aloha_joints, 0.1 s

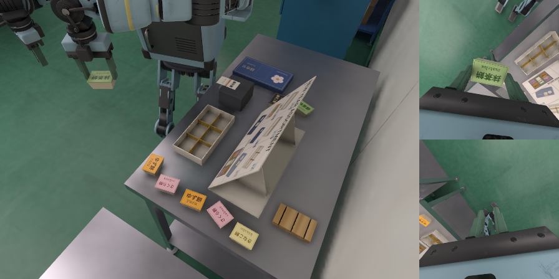R joints 80 60 -52 112 -92 112 -103, 407 -338 1119, 2 0 -100, -49 -87 -1, 20. L joints 117 0 -93 68 106 -94 -96, 470 -52 1172, 1 1 -100, -28 96 1, 71. Torso joints 510. Base. Camera 972 437 1677, -58 -18 -80, -29 96 0
[2.038, -0.007, -1.621, 1.185, 1.858, -1.644, -1.669, 0.65, 1.393, 1.049, -0.906, 1.952, -1.610, 1.960, -1.791, 0.19, 0.510, 0.000, 0.000, 0.000]

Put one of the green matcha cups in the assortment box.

[2.038, -0.008, -1.621, 1.183, 1.858, -1.645, -1.669, 0.59, 1.393, 1.050, -0.906, 1.952, -1.611, 1.960, -1.792, 0.19, 0.510, 0.000, 0.000, 0.004]
